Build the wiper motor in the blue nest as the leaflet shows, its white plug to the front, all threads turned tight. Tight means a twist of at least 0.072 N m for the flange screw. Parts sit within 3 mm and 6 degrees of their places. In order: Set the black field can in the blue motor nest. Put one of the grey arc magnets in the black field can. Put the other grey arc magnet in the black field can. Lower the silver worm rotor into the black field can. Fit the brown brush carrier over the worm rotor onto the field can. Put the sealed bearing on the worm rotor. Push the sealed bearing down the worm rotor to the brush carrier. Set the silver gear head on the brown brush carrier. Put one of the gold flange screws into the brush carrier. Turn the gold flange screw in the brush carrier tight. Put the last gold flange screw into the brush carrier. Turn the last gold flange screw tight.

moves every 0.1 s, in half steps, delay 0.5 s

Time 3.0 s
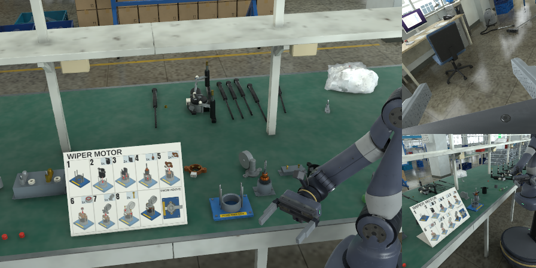C532 R547727487435518426426505567110e622645507

hold
R499500504507500504500
R496500510518502510500
R493502520532504518500
R489504530550506525500
R485504538561506530500
R484502542570504530500
R486504543572500527500
R487504545575498524500
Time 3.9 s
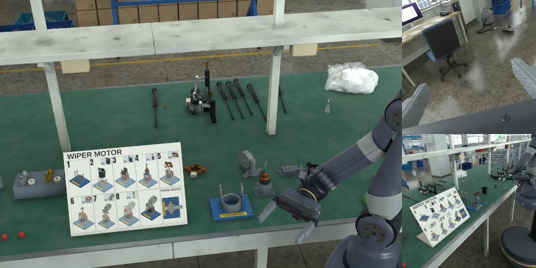C532 R547727489433521429427495568110e624645506

R489504546576496520500
R490502547576494517500
R492504549577492512500
R493504550578490508500
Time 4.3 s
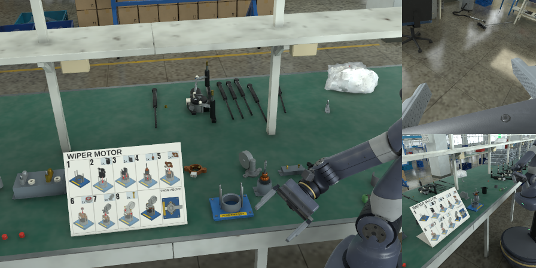C532 R543728497425535444435449556110e634646499

R496502550578486502500
R497502551578484497500
R499502552576484493500
R499504552574482488500
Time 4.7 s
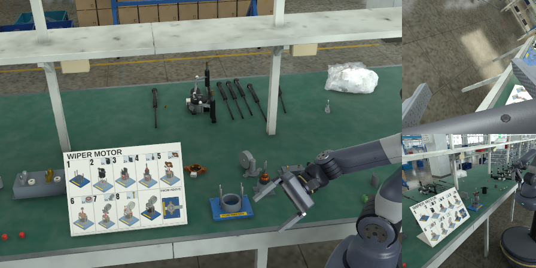C532 R541729507420549465443419515110e644648494

R500502551571480486500
R503504548567480482500
R504502541554484481500
R505500531537490485500
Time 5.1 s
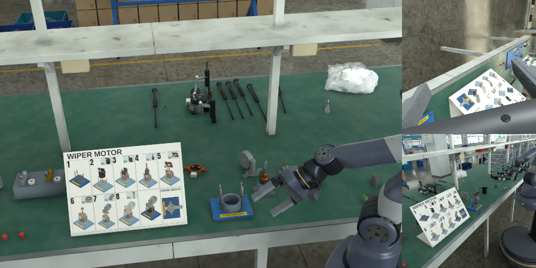C532 R540730517422562490446426460110e651650494

R505500518521494492500
hold
R500502503
hold
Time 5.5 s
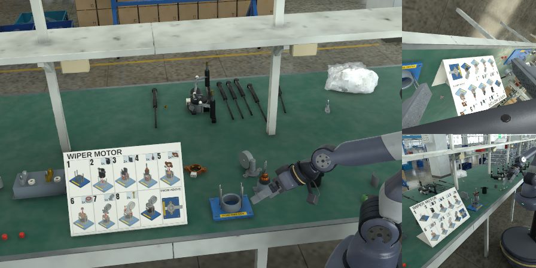C532 R540730528429569513449462423110e652650497

hold
hold
R501506517500504497475
R499514537502508494500
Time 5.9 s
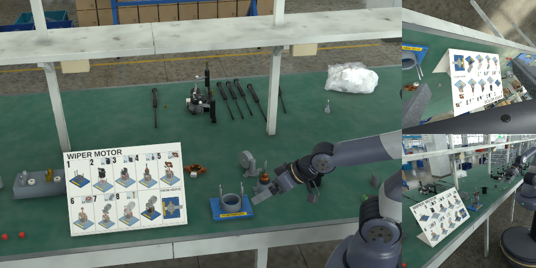C532 R540730531432570519451475416110e652650498

R501526562502514491500
R504534583502520489500
R512540598499522486500
R518542604499522486500
R525542605498524485500
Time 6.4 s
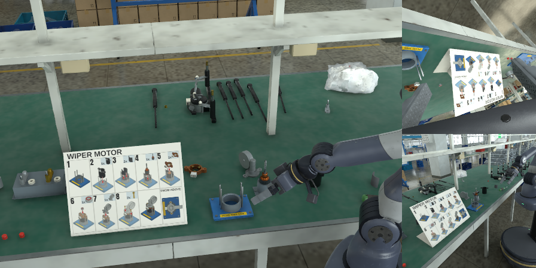C532 R540731532432571520450476417106e650649498

R532540606498524485500
R539540601496522483500
R544540598495522485500
R549538592495522485500
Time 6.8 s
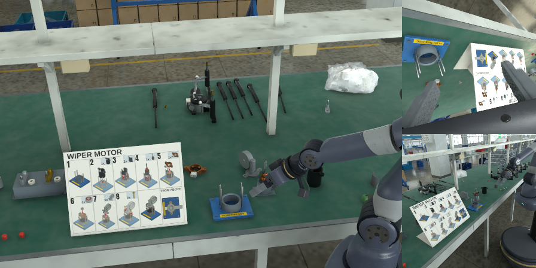C532 R541738548442576529438481424085e637646499

R553536587492520485500
R557534583492520485500
R560534580492520488500
R567534578492520488500
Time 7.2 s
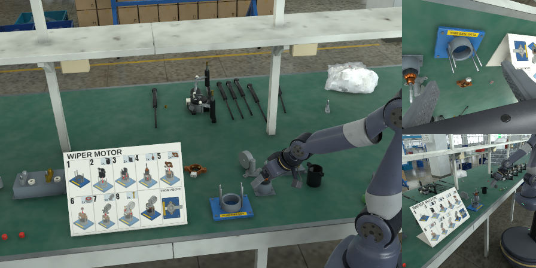C532 R547747570456583535425487436085e622645507

R573536578491518489500
R577534573492518491500
R581534569494520492500
R585532564495520493500
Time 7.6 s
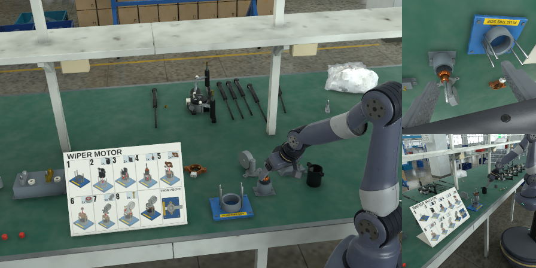C532 R557754589471589536415492448085e613646519

R586532560497518495500
R588530557498516496500
R591530554500516497500
R588528546501516499500
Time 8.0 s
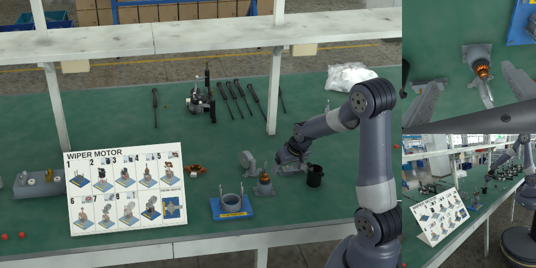C532 R572762605482593533408496461085e610649532

R580526539504516498500
R561518528504512498500
R541512517501506499500
R520504507501504499500
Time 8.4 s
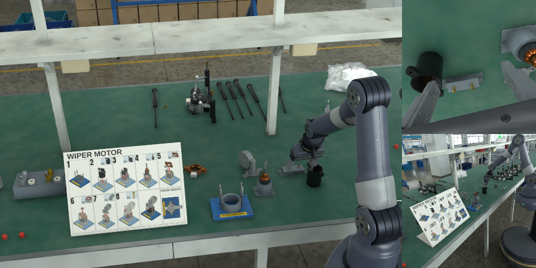C532 R590769619490594531404498474085e612653544

hold
hold
hold
hold
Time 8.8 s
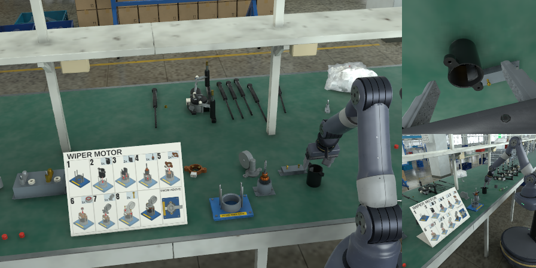C532 R607775628494594534401499484085e617657552

hold
R496504504
R491512510
R490522515
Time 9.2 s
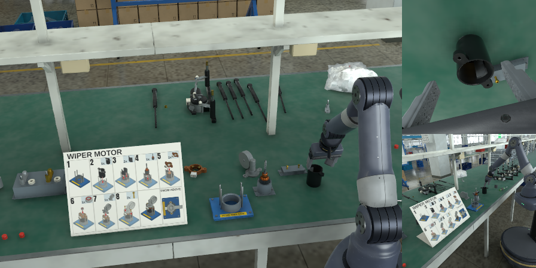C532 R609775629495594534401500486085e618657553

R491530519499498499500
R494538519
R495542517500500500500
R497538513
R498528509
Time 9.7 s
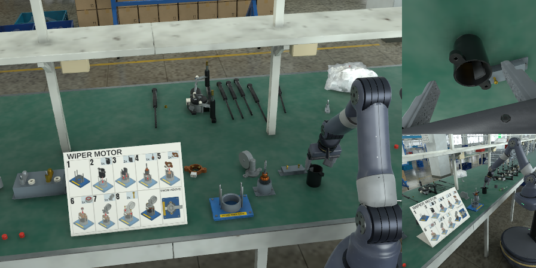C532 R608777630495594534401500486085e617658555

R499514504
R501504501
hold
R501498499500500500460
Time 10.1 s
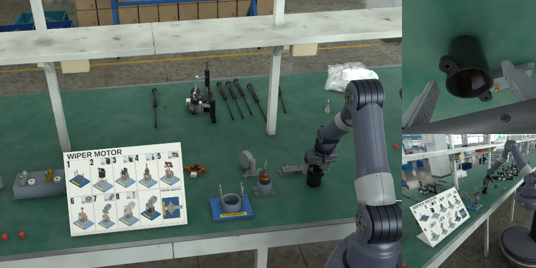C532 R607786635495594534401500485085e616664562

R500498497500500500460
R499498499500500500460
R500500500500500500460
R500500500500500500460
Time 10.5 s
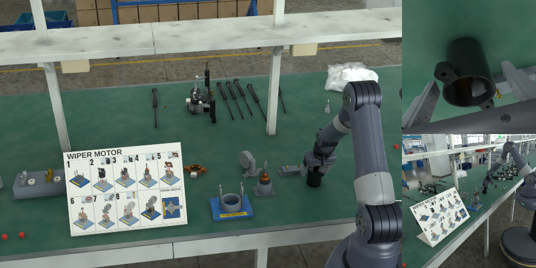C532 R607789636495594534401500485085e616666566

R501500499500500500490
R501500499500500500490
R501500499500500500490
hold
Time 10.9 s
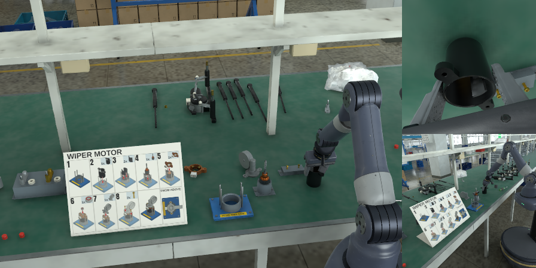C532 R607788635495594534401500485059e616666566

hold
hold
hold
R500492500
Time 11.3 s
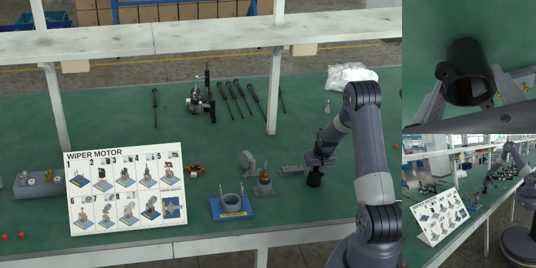C532 R607789635495594534401500485058e616666566

R499480499
R486458498500496500500
R473440495501490499500
R455424490501484499500
R440418487500478497500
R430420483501474496500
R427422480501474496500
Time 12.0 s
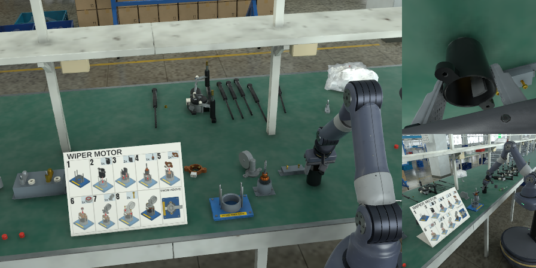C532 R606786635495594533401500485058e616665565

R425428476500472497500
R423432472500470497500
R420440469501470496500
R419450465501468496500
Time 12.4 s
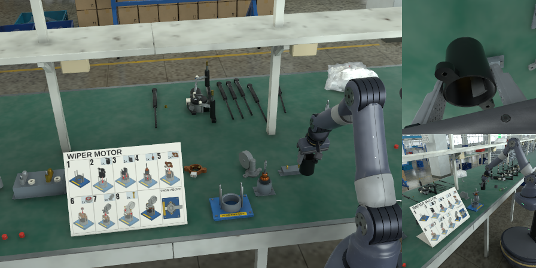C532 R595770633492594533404502472058e613659555

R417466461503468497500
R418476457503466497500
R421490454500466497500
R424500454500468500500
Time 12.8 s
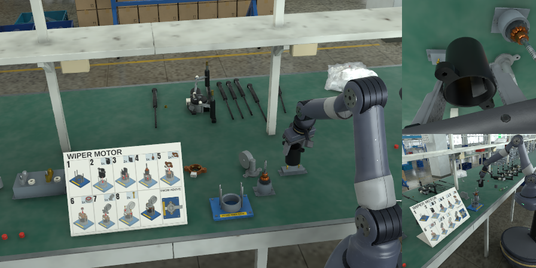C532 R579755628488594531413505452058e610654545

R428508449500468500500
R430510446499468501500
R432512445497468503500
R437514444496468504500
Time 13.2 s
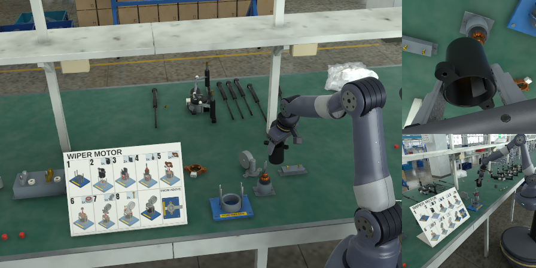C532 R561748619484594529427509432058e606652538

R440518441493468505500
R443518441493470505500
R448518444493472505500
R457516449496474504500
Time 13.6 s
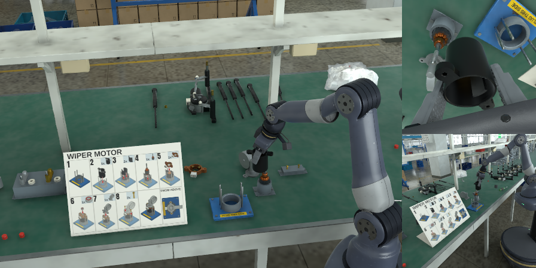C532 R545750608477594524446508416058e602652536

R469512459496480504500
R480506474497488503500
R492500488499494501500
hold
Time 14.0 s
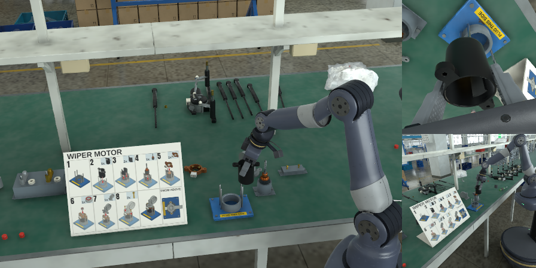C532 R532755595470594514466503406058e597653535

R503496500
hold
hold
hold
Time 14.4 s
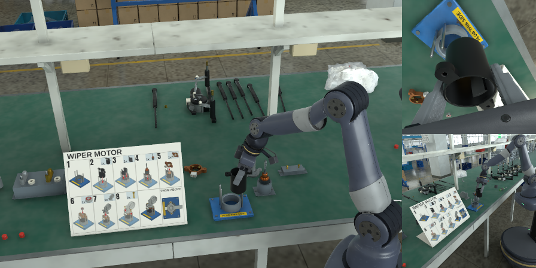C532 R526757587467594507479500402058e594654535

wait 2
R503496500
hold
R503498500
hold
R498500509
R487500526
R480512541
R477530547499500501500
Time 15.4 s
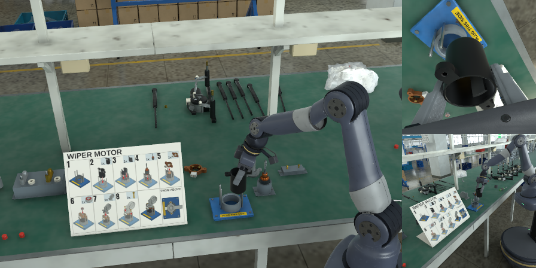C532 R526757587467594507479500402058e594654535

R481548539
R491566519
R500566503
R503554497
R501530499
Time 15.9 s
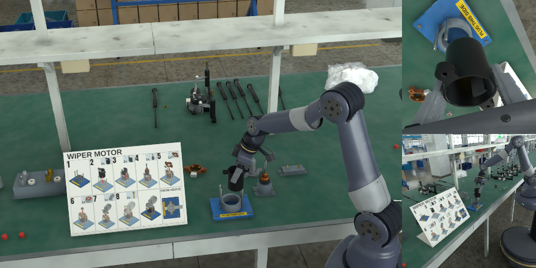C532 R523758592467594507479500402058e592656539

R503512497
hold
hold
hold
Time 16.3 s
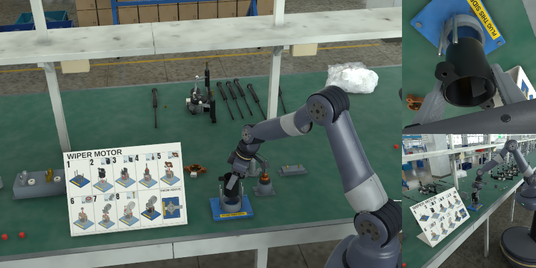C532 R520772598466594506479499402058e585663547

R503500500
R503504500
R503508500501500499500
R501510499
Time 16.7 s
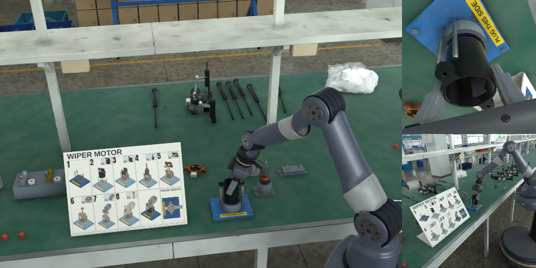C532 R520776597466594506479499402058e583665548

R501510499
R503508500
R503508500
R503508500
R503510500
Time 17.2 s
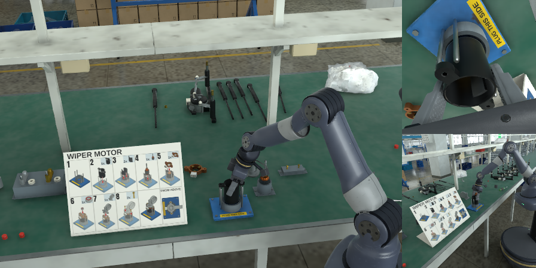C532 R521777598467594507479500402058e583665549

R503508500
R503508500
R503510500
R503510500
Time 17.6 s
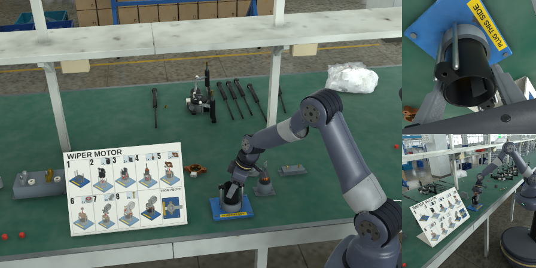C532 R520780597466594507479500402058e582666550

R503508500
R503508500
R503508500
R503508500
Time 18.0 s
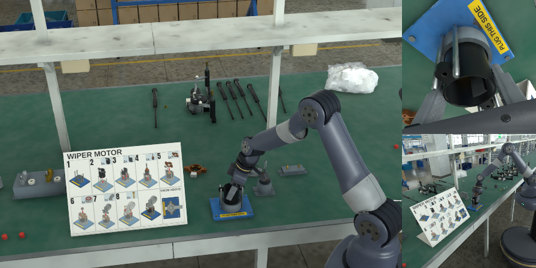C532 R520782597467594507479500402058e581667551

R503510500
R503512500
R500498500500500500500
R503498500
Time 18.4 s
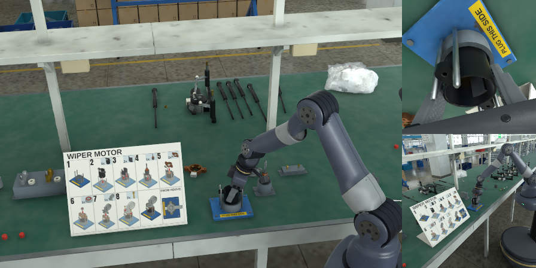C532 R520785598467594507479500402058e580668552

hold
hold
hold
hold
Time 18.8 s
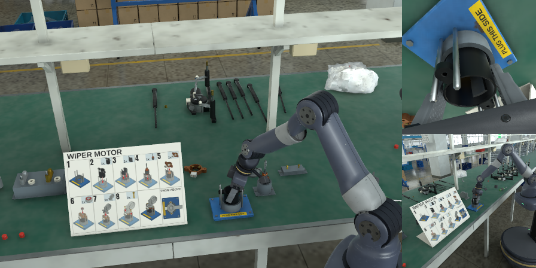C532 R520785598466594507479500402058e580669552

R501500499500500500511
hold
hold
R503498500
hold
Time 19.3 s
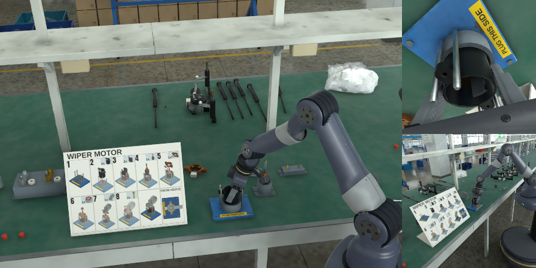C532 R520785598466594507479499402058e580669552

R501490499
R501480499
R501466499
R503452503
R519438517503506497500
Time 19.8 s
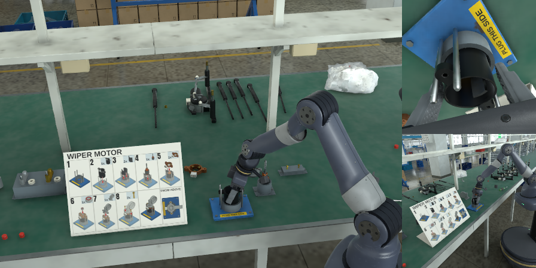C532 R521785598466594507479499402069e580669552

R541428539507512495500
R560434553511518494500
R573446562512522492460
R582458565511524494460
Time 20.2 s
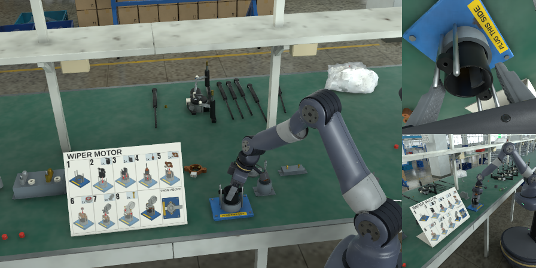C532 R521780597466594507479500402069e582667550

R589466563509526492460
R593478558507526493467
R594486557507524495500
R600492554505524497500
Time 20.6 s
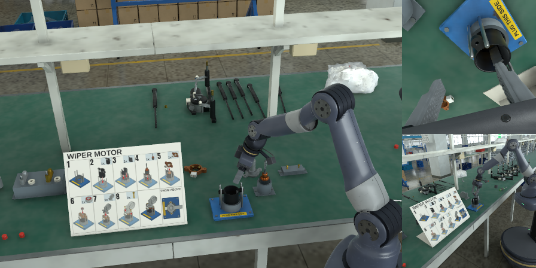C532 R530766606471594515469506405069e589661546

R599498548504524496500
R600502544501524496500
R603506538501524499500
R607510533501526499500
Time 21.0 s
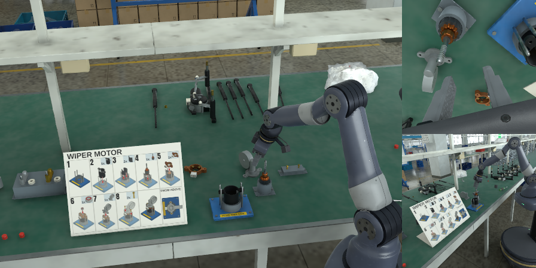C532 R549760620479594526452514413034e597657546

R606512528501526499500
R605512523500524500500
R609512519500524500500
R607512515500524500500
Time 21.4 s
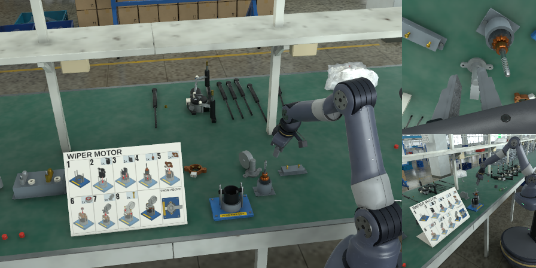C532 R570760631487594531438516423024e604657549

R607512509499524499500
R608514502499524499500
R609514498496524499500
R610514493493524499500
